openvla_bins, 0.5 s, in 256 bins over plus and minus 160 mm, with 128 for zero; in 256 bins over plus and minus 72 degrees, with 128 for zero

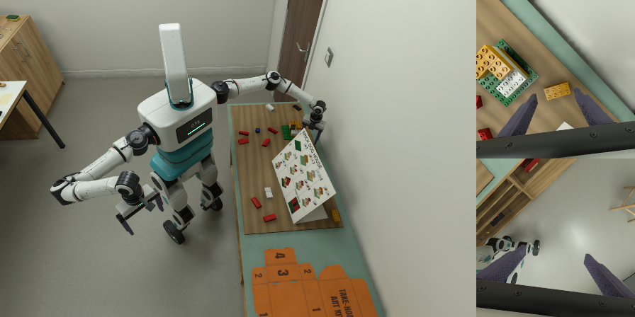R -358 238 1079, -3 62 78, -69 55 -47, 128. L 440 -120 1726, -3 63 78, 85 43 -31, 81. Base. Camera 1336, 3 -62 -78

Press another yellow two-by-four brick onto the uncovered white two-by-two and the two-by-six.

128 128 128 128 128 128 255 129 142 139 128 121 119 162 128 128 128
